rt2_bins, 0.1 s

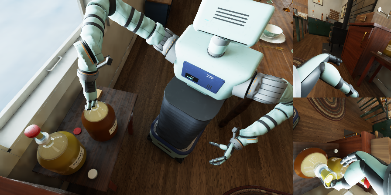R 526 -302 986, 5 -53 -85, 58 71 -40, 52, tips 12 7 104, 17 72 105, 3 72 105. L 271 235 676, 34 -78 -53, -91 -42 3, 81, tips 13 10 103, 18 -89 104, 3 -89 105. Base. Camera 680 62 1485, -49 -31 -82, -59 80 5

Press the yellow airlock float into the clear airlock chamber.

0 128 128 126 128 128 128 91 128 128 128 128 128 128 128 128 128 128 128 128 128 128 128 0 128 128 128 128 128 128 128 128 128 128 128 128
